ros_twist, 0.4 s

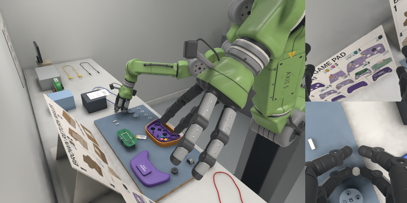R 628 -319 38, 37 0 -93, 2 -100 0, 7, tips 18 -12 146, 18 11 146, -18 13 146, -18 -14 146. L 554 361 401, 64 12 -76, -16 -94 -29, 126, tips 18 74 147, 18 -74 147, -18 -74 147, -18 74 147. Base. Camera 654 596 622, -19 -84 -51, -98 22 0

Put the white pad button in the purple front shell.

right_twist: {linear: {x: -0.037, y: 0.059, z: 0.077}, angular: {x: 0.00, y: 0.00, z: 0.02}}
right_gripper: {position: 0.010}
right_thumb: {thumb_x: 0.000, thumb_y: -0.003, thumb_z: 0.003}
right_index: {index_x: 0.000, index_y: 0.006, index_z: 0.003}
right_middle: {middle_x: 0.000, middle_y: 0.003, middle_z: 0.004}
right_ring: {ring_x: 0.000, ring_y: -0.003, ring_z: 0.002}
left_twist: {linear: {x: 0.001, y: -0.001, z: 0.000}, angular: {x: 0.00, y: 0.00, z: 0.00}}
left_gripper: {position: 0.126}
left_thumb: {thumb_x: 0.000, thumb_y: 0.000, thumb_z: 0.000}
left_index: {index_x: 0.000, index_y: 0.000, index_z: 0.000}
left_middle: {middle_x: 0.000, middle_y: 0.000, middle_z: 0.000}
left_ring: {ring_x: 0.000, ring_y: 0.000, ring_z: 0.000}
cmd_vel: {linear: {x: 0.000, y: 0.000}, angular: {z: 0.000}}
